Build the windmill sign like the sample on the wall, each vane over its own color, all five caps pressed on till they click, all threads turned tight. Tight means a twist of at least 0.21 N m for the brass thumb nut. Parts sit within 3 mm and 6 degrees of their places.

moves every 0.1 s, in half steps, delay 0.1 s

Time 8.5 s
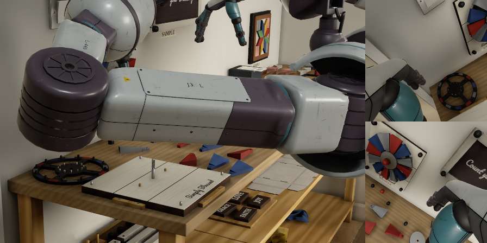C515 R529562697501600500410501545119t521486652i530630654m506630655e664534695 L456571571500600500589500454119t522514652i530370654m506370654e458551450

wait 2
L500502500
R500502500e502496501 Le501496498
Re502494501
Re502490501 Le504488495
Re502492501 Le504490495
Re503488502 Le505486494
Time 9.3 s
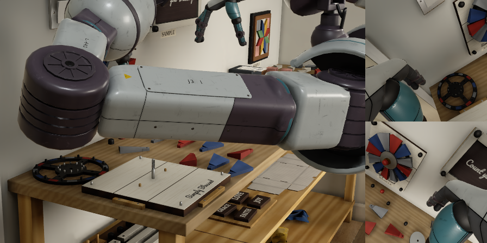C515 R529562697501600499410501545119t521486652i530630654m506630655e664533695 L456571571500600500589500454119t522514652i530370654m506370654e458550449

Re503488502 Le505486494
Re503484502 Le506482492
Re503486502 L500504500e506482492
R499500502e503482502 Le506480492
Re503482502 Le506480492
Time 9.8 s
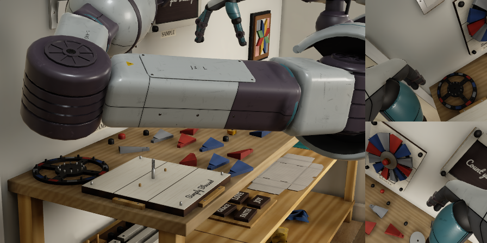C515 R529562697501600500410501545119t521486652i530630654m506630655e665530695 L456571571500600500589500454119t522514652i530370654m506370654e459546448

Re504480501 L498502499e506478492
Re504482501 Le506478492
R500502500e503484502 Le505480494
Re503482502 Le506478495
Re503478502 Le506478495
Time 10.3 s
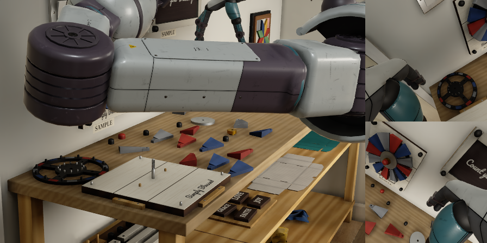C515 R529562697501600500410501545119t521486652i530630654m506630655e666525696 L456571570500600500589500454119t522514652i530370654m506370654e461540446

Re504476501 Le506474495
Re504478501 L500502500e506476495
Re504478501 Le506476495
Re503474500 Le508476493
Re503470500 Le506476495
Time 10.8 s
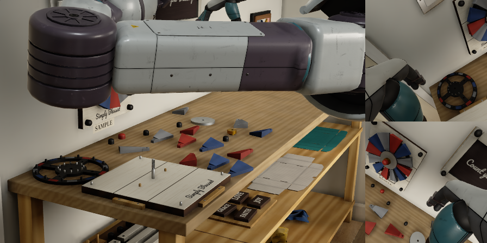C515 R529562697500600499410501544119t521486652i530630654m506630655e667519696 L456571571500600500589500454119t522514652i530370654m506370654e462534445

R500502500e503470500 Le506476495
Re503466500 Le506474495
Re501460498 Le508474496
R500500500e501454498 Le508472496
Re501450498 Le508472496
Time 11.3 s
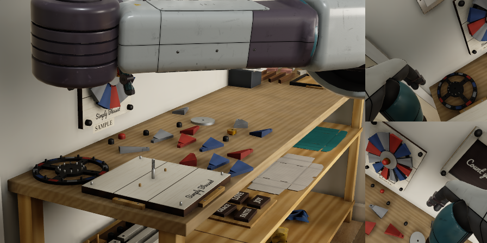C515 R529562697501600499410501545119t521486652i530630654m506630655e667510696 L456571571500600500589500454119t522514652i530370654m506370654e464528443

Re498448499 Le508470496
Re497446498 Le510470497
Re496442499 L498500499e511468496
R500498500e494432498 L498500499e512464497
Re490428497 Le512462497
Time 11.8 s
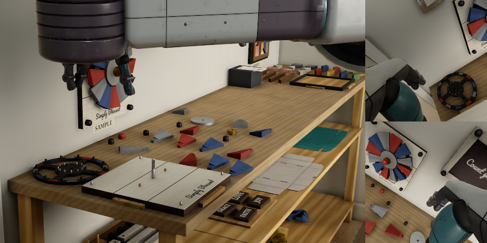C515 R529562697501600499411501545119t521486652i530630654m506630655e667496695 L456571571500600500589500454119t522514652i530370654m506370654e466520443

Re490440497 L501500498e511470499
R498500499e491456498 Le508478499
Re493468499 L500498500e507482501
R499496502e496472499 Le507484501
Re498478499
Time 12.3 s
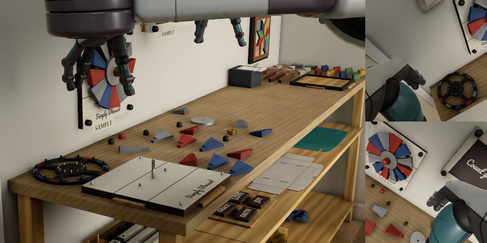C515 R529562697501600499411501545119t521486652i530630654m506630655e664482695 L456571570500600500589500454119t522514652i530370654m506370654e469513442

R500496500 L500498500
hold
hold
hold
R500498500
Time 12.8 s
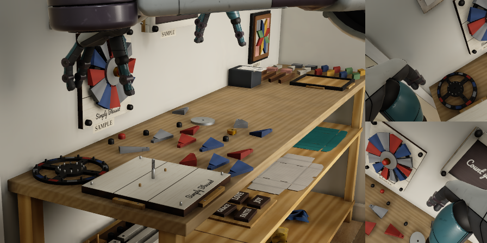C515 R529562697501600499411501545119t521486652i530630654m506630655e664479695 L456571571500600500589500454119t522514652i530370654m506370654e470512442

hold
hold
B499498497
B497492488
B494484475
L506496505499500502500 B491476463
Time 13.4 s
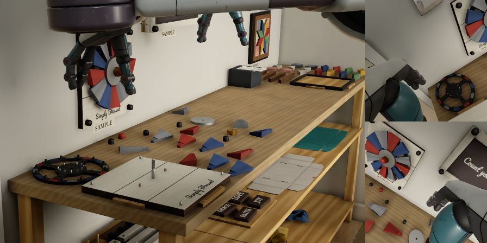C515 R533562699501600500412501547119t521486652i530630654m506630655e667479695 L458571574501600501588500452119t522514652i530370654m506370654e470511444

B488470454
L508496506 B486467450
B486467449
B487469451
B489473457
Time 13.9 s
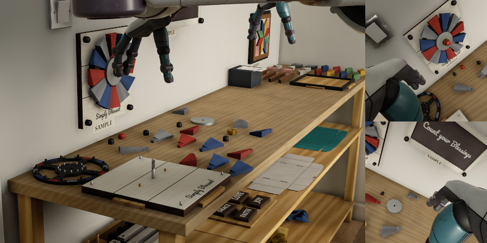C515 R576562722500600499420501561119t521486652i530630654m506630655e704479694 L481571611500600500579500438119t522514652i530370654m506370654e470511478

B492479467
B495486479
hold
hold
hold
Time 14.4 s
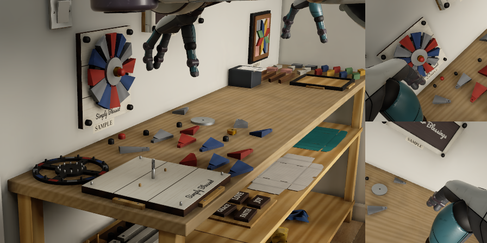C515 R599562730500600499426500567119t521486652i530630654m506630655e728479691 L496571628499600499573500432119t522514652i530370654m506370654e473511500

hold
hold
hold
hold
Re506526502
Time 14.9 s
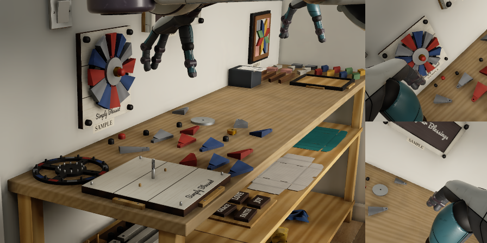C515 R598562729500600499426501567119t521486652i530630654m506630655e727479691 L495571627500600500573500432119t522514652i530370654m506370654e473511499

Re513544503 L497502498
Re512554504
Re510546503
Re505540504
Re506534502
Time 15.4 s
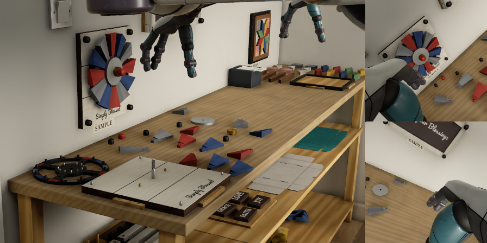C515 R598562729500600499426501567119t521486652i530630654m506630655e730488692 L494571627500600500573500432119t522514652i530370654m506370654e473511499

Re503530502
hold
Re503518502
Re503520502
hold
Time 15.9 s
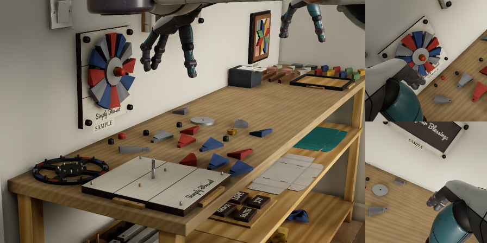C515 R598561729500600499426501567119t521486652i530630654m506630655e730494692 L494571627500600500573500432119t522514652i530370654m506370654e473511499

Re503514502
Re502518501 Le500500500
R498502499
Re501510498
hold
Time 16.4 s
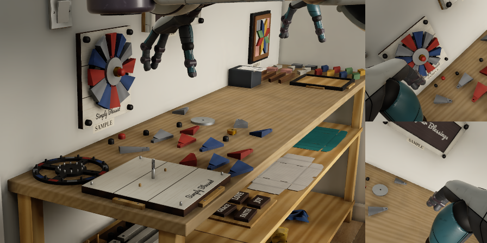C515 R598562729500600499426501567119t521486652i530630654m506630655e731499692 L494571627500600500573500432119t522514652i530370654m506370654e473511499

Re502516501 Le502504501
hold
hold
Re498512499
Le500494500
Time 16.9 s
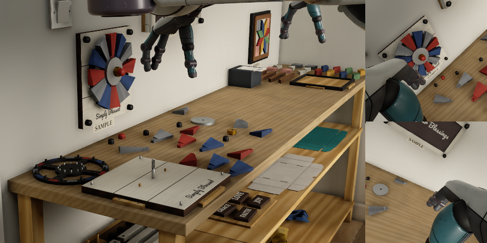C515 R598562729501600499426501567119t521486652i530630654m506630655e731501692 L494571627500600500573500432119t522514652i530370654m506370654e473512499

Re500512500 Le500490500
hold
hold
hold
hold
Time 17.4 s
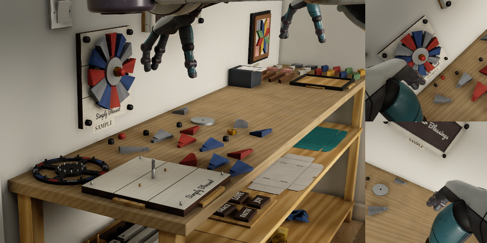C515 R598562729501600500426501567119t521486652i530630654m506630655e731503692 L494571627500600500573500432119t522514652i530370654m506370654e473511499

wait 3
R502500501
R503500502
R505500506
R507502508
R508502509500502500500
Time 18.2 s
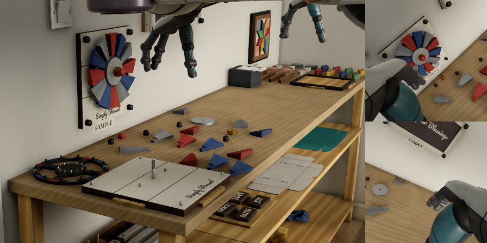C515 R599562730501600500426501567119t521486652i530630654m506630655e731503692 L494571627500600500573500432119t522514652i530370654m506370654e473511499

R511502511
R513500513503502500500
R515502514
R515502514
R517502518500502500500
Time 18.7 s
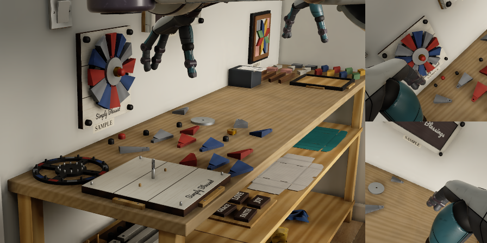C515 R601562733501600501427500568119t521486652i530630654m506630655e733504691 L494571627500600500573500432119t522514652i530370654m506370654e473511499

R518502519
R520504520503504500500
R521504522
R521504522
R523506523502502501500
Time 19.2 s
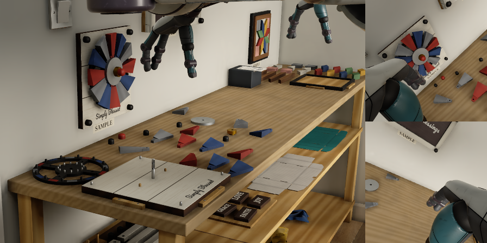C515 R606563738501600502428499569119t521486652i530630654m506630655e736505689 L494571627500600500573500432119t522514652i530370654m506370654e473511499

R524508521503504500500
R526510522
R524510524500502500500
R526512525500502500500e513516487
R527514524502504501500e514524488 Le498504499
